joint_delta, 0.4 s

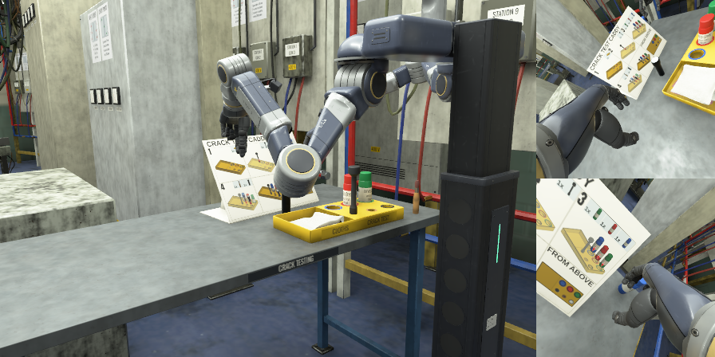R joints 30 101 -115 79 78 -38 48, 621 -120 174, 0 1 -100, 97 24 0, 57, tips 15 11 124, 23 82 125, 6 82 125, -10 40 66, -21 40 59. L joints 97 56 -49 111 86 -104 -28, 333 403 268, 0 0 -100, -87 49 0, 56, tips 15 -12 125, 24 -82 125, 6 -82 125, -10 -40 66, -22 -39 59. Torso joints 634. Base. Camera -662 1014 420, 80 -56 -20, -58 -82 -2

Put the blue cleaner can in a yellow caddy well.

R425415559219641474215501t500500500i500500500m500501500r500500500l500500500 L503493495501495502495501t500500500i500500500r500500500l500500500 T504 B500500500
